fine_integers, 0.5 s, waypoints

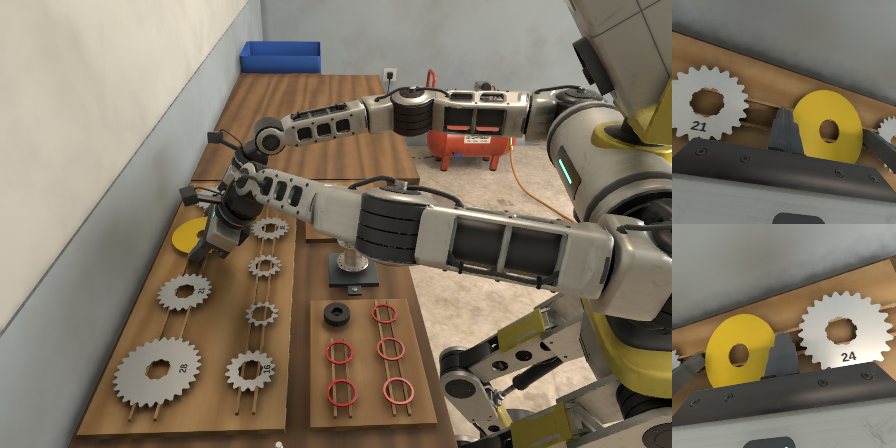R 740 -108 29, 59 25 -77, 22 -96 -14, 0. L 707 37 29, 63 3 -77, 22 -96 14, 0. Base. Camera 338 640 554, 14 -81 -57, -98 -18 1
74002,-10820,2939,-27644,-2502,-9619,0,70658,3710,2921,28774,4001,10390,0,0,0,0

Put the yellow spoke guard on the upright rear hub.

73777,-10302,4875,-27638,-2506,-9623,0,70646,3222,4811,28757,3991,10390,0,-2,1,0
